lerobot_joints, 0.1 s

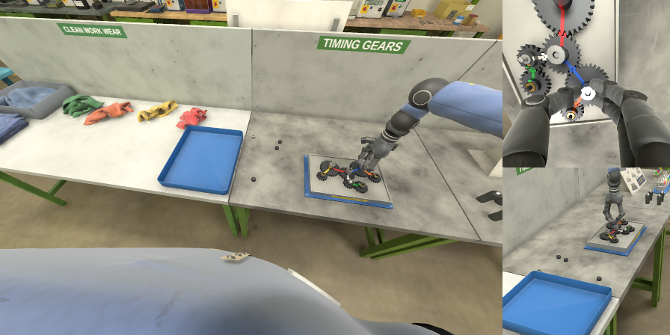R joints 90 47 -100 100 -80 -2 142, 763 -310 73, 0 0 -100, 100 2 0, 13, tips 0 -19 176, 15 15 177, -15 19 178. Torso joints 720. Base. Camera 125 20 717, 55 21 -81, 35 -93 -1
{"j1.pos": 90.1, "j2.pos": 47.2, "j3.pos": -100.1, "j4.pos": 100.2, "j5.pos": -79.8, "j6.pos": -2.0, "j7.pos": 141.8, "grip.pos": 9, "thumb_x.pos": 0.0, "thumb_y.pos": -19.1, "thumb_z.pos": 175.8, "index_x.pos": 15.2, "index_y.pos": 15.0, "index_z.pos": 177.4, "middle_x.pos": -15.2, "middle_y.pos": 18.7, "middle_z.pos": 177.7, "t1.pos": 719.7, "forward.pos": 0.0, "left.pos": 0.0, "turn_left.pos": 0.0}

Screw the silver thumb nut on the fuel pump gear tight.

{"j1.pos": 88.8, "j2.pos": 47.3, "j3.pos": -98.4, "j4.pos": 99.8, "j5.pos": -81.1, "j6.pos": -2.6, "j7.pos": 158.3, "grip.pos": 0, "thumb_x.pos": 0.0, "thumb_y.pos": 9.7, "thumb_z.pos": 161.5, "index_x.pos": 15.2, "index_y.pos": -5.6, "index_z.pos": 167.8, "middle_x.pos": -15.2, "middle_y.pos": -7.5, "middle_z.pos": 166.7, "t1.pos": 719.7, "forward.pos": 0.1, "left.pos": 0.0, "turn_left.pos": 0.0}
